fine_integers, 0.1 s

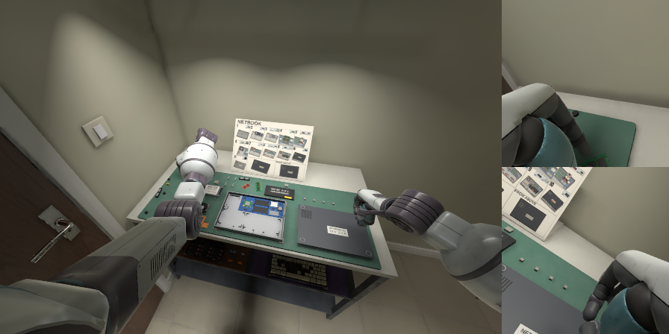R 596 -279 144, 6 0 -100, 100 0 6, 0, tips 24 46 133, 27 71 135, 9 54 93. L 801 532 43, 22 17 -96, 67 -74 2, 6, tips 21 -39 153, 23 -77 155, 9 -54 93. Base. Head 13 41. Camera 130 19 722, 74 17 -65, 22 -98 0
59597,-27948,14368,21875,21890,648,0,2419,4619,13328,2704,7079,13541,868,5446,9266,80092,53173,4321,-28258,-10902,-4082,607,2101,-3890,15337,2350,-7656,15507,871,-5417,9302,0,0,0,2237,7140

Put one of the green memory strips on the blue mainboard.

59594,-27953,14370,21875,21892,651,0,2430,4673,13272,2684,7073,13534,866,5460,9272,80269,53314,3222,-28272,-10887,-4112,612,2116,-3890,15335,2324,-7667,15507,797,-5421,9339,-6,-6,-1,2226,7143
